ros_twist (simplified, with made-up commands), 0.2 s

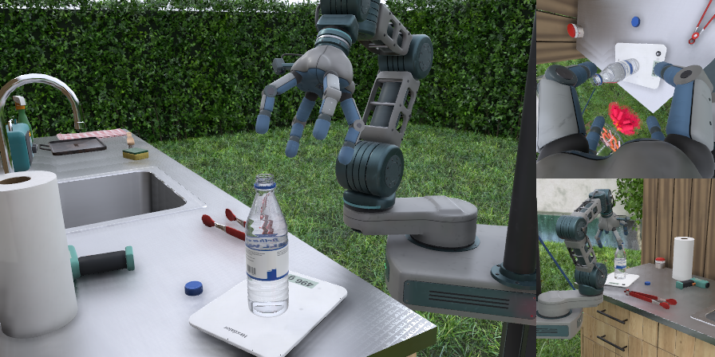R 308 301 263, 17 51 -84, -86 -35 -39, 126, tips 0 -72 157, 72 0 158, 0 72 158, -72 0 158. Camera 159 1008 404, 28 -92 -27, -96 -28 -3

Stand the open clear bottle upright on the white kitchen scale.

twist: {linear: {x: -0.006, y: -0.018, z: 0.020}, angular: {x: 0.00, y: 0.00, z: 0.00}}
gripper: {position: 0.126}
thumb: {thumb_x: 0.000, thumb_y: 0.000, thumb_z: 0.000}
index: {index_x: 0.000, index_y: 0.000, index_z: 0.000}
middle: {middle_x: 0.000, middle_y: 0.000, middle_z: 0.000}
ring: {ring_x: 0.000, ring_y: 0.000, ring_z: 0.000}
